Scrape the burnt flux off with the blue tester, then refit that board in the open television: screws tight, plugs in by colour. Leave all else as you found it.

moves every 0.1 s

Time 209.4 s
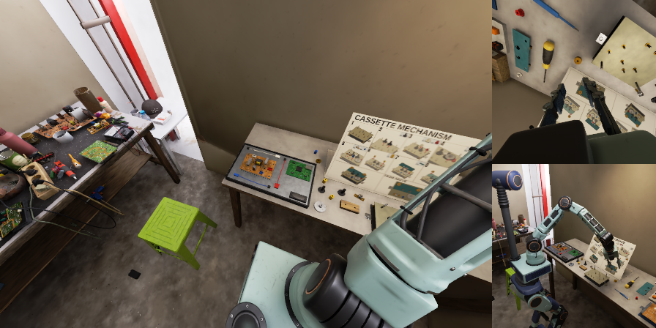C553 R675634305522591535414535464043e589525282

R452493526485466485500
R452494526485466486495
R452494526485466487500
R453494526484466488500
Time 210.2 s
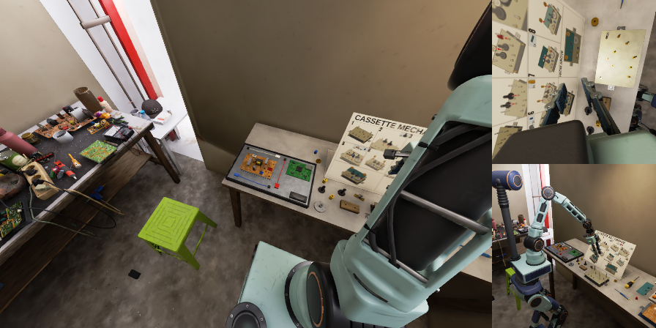C553 R634629327531593518505518402038e554511280

R452498526482466491500
R451499526481465492497e466502507
R451500527481465493500e468504508
R451500527481466494500
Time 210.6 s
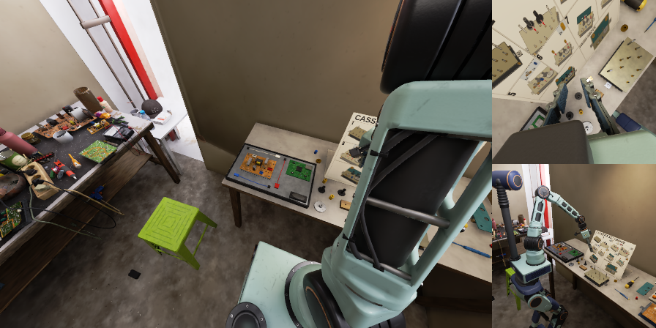C553 R615628337535593511548492413034e539511282

R451501526480466494500
R452503525480467495500
R451503526480466497500
R451503526480466498497
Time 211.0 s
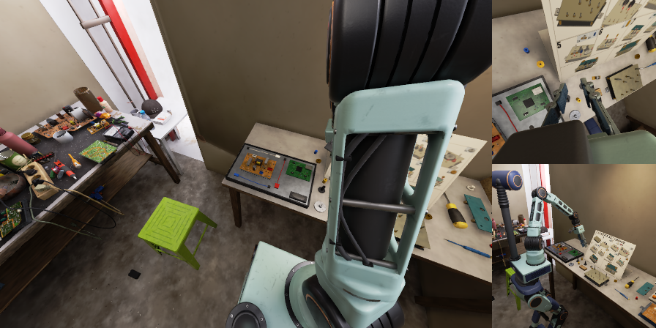C553 R592629350540592501585463461034e529514286

R452504525480467498500
R451505526479467499496
R451506526478467500500
R453507525478468500500
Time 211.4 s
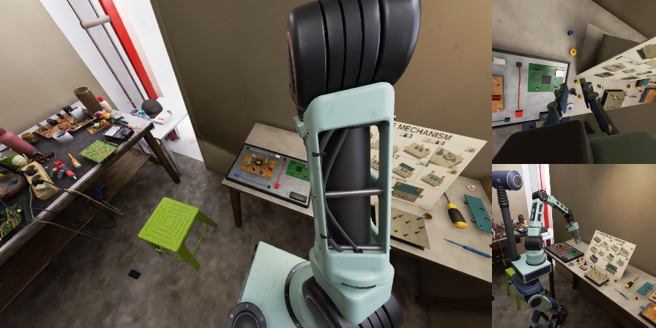C553 R570631361544589492589458519030e523520294

R453507525478468501500e486523523
R452507525478468502497e487525524
R452507526478468504500e489528525
R454507525478469504500
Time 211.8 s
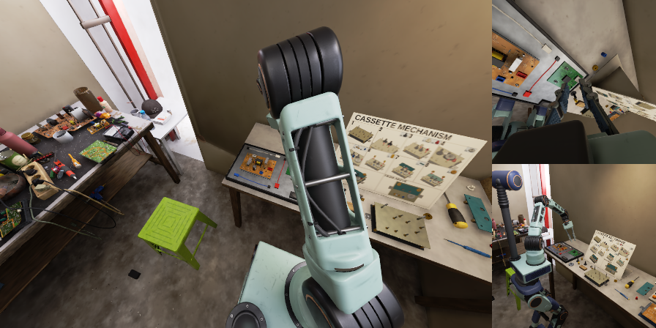C553 R550633372547587483568476569027e518531304

R454507525477470504500
R460512521479475502500
R472521515484484497500
R481525510489491492500
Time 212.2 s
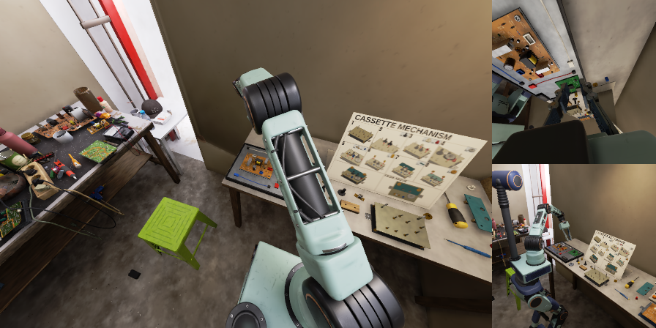C553 R535638379553581476544498590027e513549316

R488524506493497490500
R495517503497500492500
hold
hold
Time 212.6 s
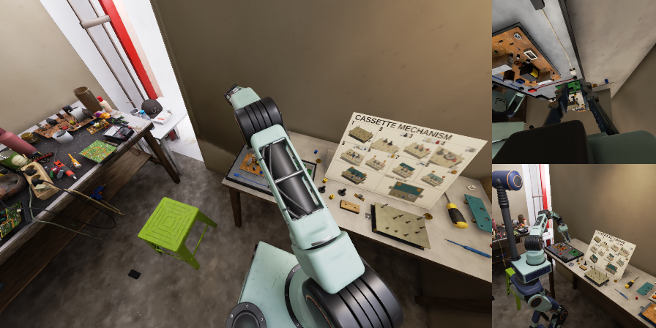C553 R532645381562573472542500591027e508564321

hold
R500500500
hold
hold
R502509500498499496497
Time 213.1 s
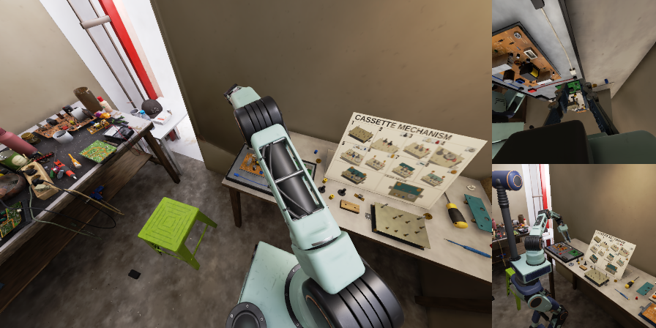C553 R532645381562573472542500591027e508563321

R504517499496499492495
R505522498495499491500
R506521498496499492500
R506516498498499495500
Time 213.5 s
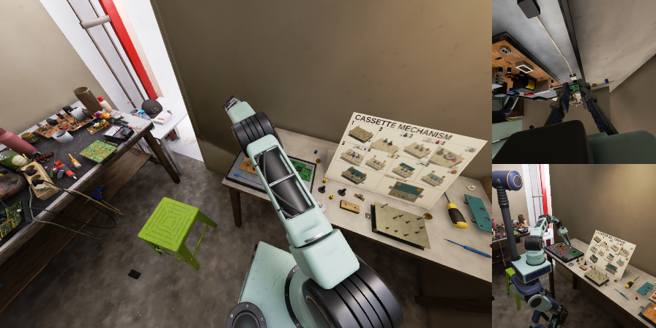C553 R534652380569565469540501591022e506577323

R505512499499499497500
R504509498
R504509498500500500500
R502507499
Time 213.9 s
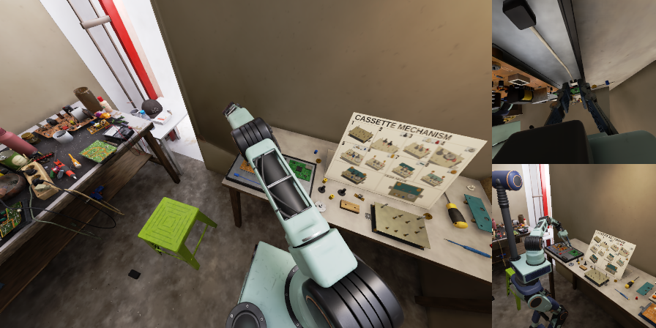C553 R536657380573561469539500592021e506580324

R501504500
hold
hold
R501504500500500501490
R501504500500500501490
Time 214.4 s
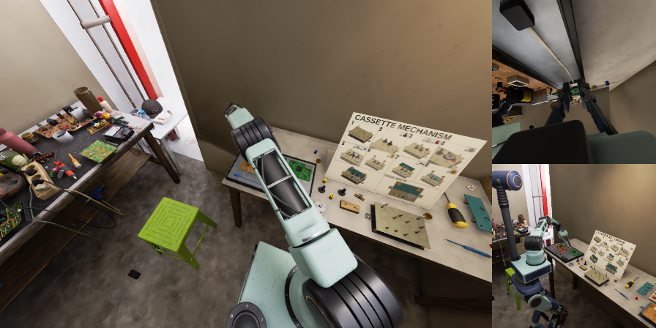C553 R536657380573562469539500592016e506580324

R501504500500500501480
hold
hold
hold
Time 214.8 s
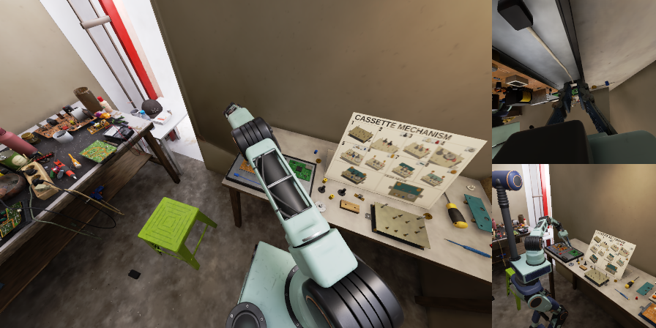C553 R536657380573562469539500592015e506580324

R499497499500501502500
R497487500501501504500
R496475501504501506500
R494471502506501507500
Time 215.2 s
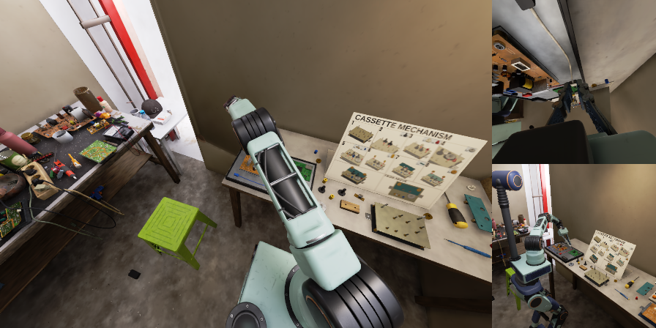C553 R535651380568567471540499591015e507572323

R492477500511504506500
R489487498518509504500
R486493496525513502500
R484496495531516502500
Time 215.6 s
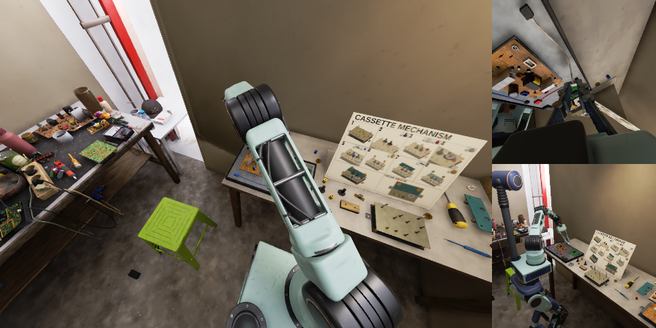C553 R531646379562577481551479584015e505554315

R481496493536521505500e483454461
R479495492539524509500
R477495492542527513500
R477495491541528515500
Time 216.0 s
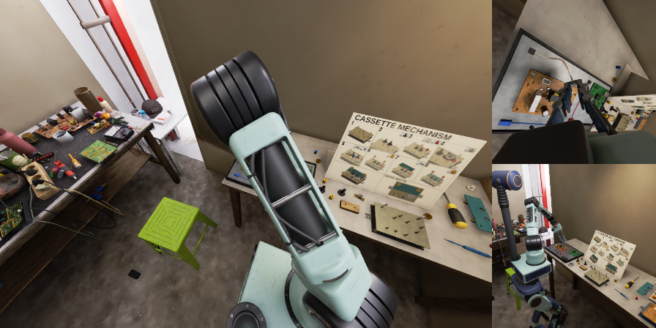C553 R521644375547587515581450531015e498535297

R478495492537528518500
R479496493532526522500
R482496494527523522500
R485496494522519520500
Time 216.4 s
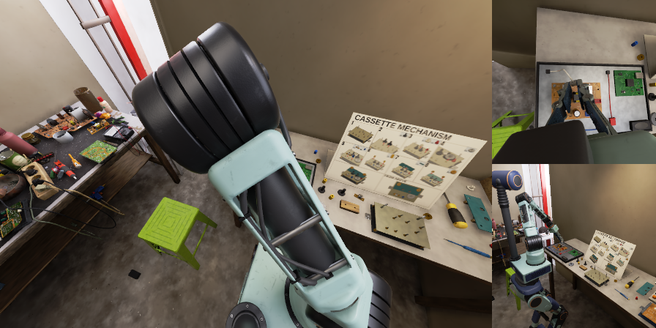C553 R512642372530586541595476480015e494526279

R488499495518515516500
R491502497513511511500
R493508498508507506500
R496516497503503503500
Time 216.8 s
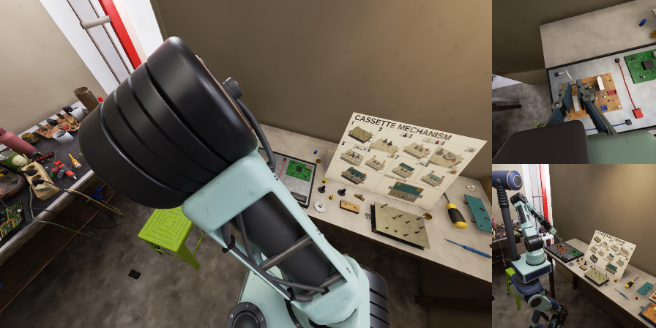C553 R509644371524582551593495463015e489526272

R498516497
hold
R500501500500500500500
hold
hold
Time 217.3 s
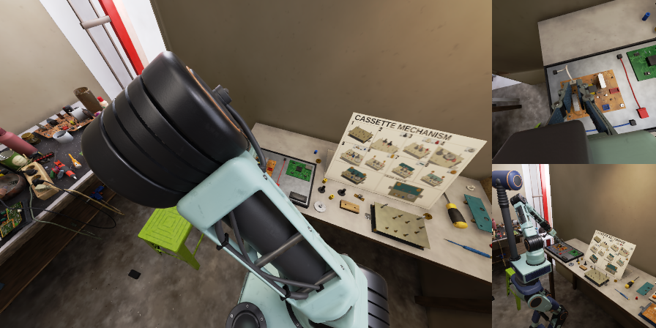C553 R508647370524582551593496463015e487528273

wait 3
R500504501
R500508503500501500500
R500508504
R501505503
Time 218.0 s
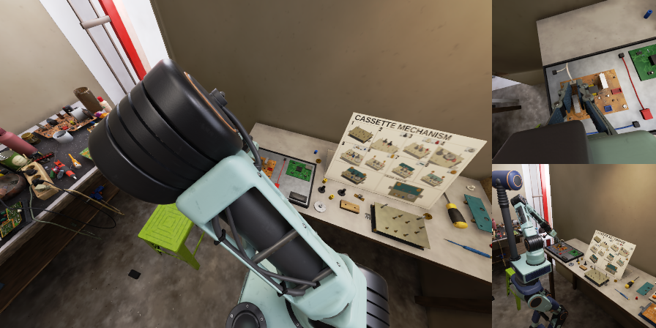C553 R508650371525582551593496462015e486530275

R502503502
R502502502
R501502502
R501502501
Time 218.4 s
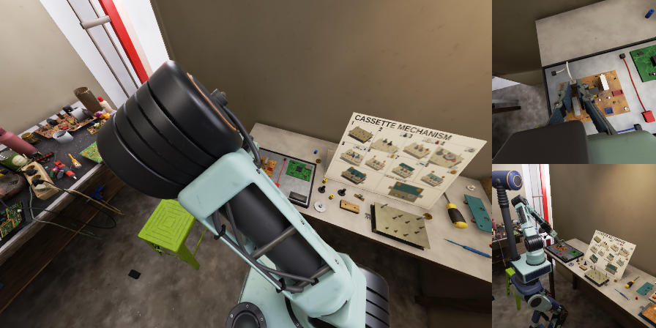C553 R509651372525582551593496462015e486531276

R500503500
R500504500
R500505500
R500505500
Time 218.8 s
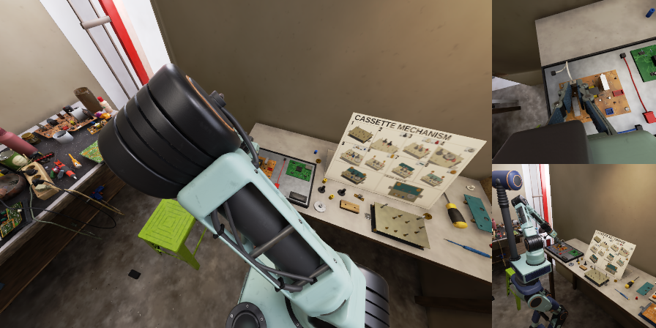C553 R509652372525582551593496462015e485531277

hold
hold
R500507500
R500509500
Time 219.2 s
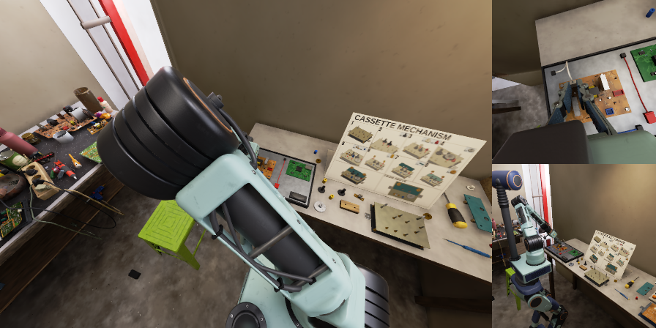C553 R509652372525582552593496462015e484532277

R500505500
R500500500499500500510
R499499500499500501505
hold
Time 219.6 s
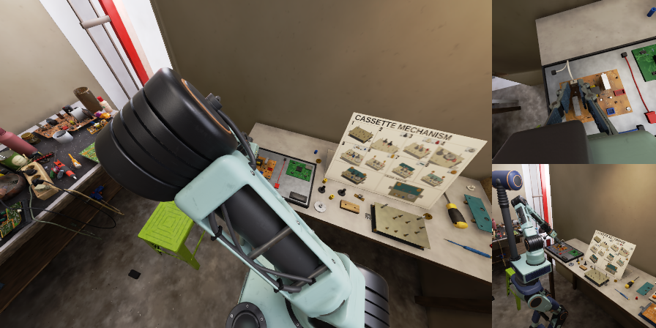C553 R509652372524582552593496462024e485532276

R501499500
R500499501
R502496504499500501500
R504492507498500503500
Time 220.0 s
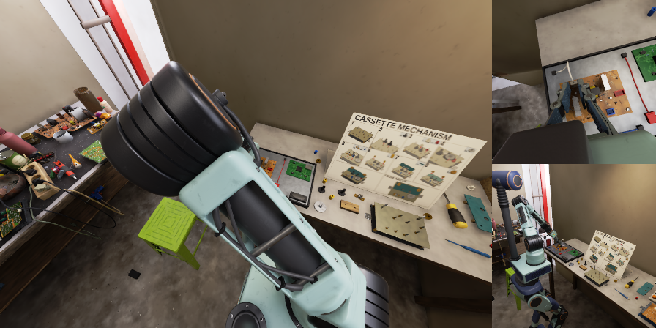C553 R509652373524582551593496462020e487531277

R506490509498500504500
R505491508499500503500
R502494505499500502500
hold
